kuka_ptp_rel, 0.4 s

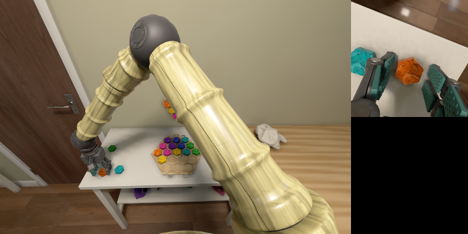R joints 126 -16 43 96 -43 -40 82, 605 262 34, 1 1 -100, 14 99 1, 57. Torso joints 596. Base. Head -13 36. Camera 135 -20 660, 79 -18 -59, -22 -97 0

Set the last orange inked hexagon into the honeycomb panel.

PTP_REL {A1 -0.48, A2 -0.17, A3 -0.25, A4 -0.10, A5 -0.40, A6 0.32, A7 0.26}
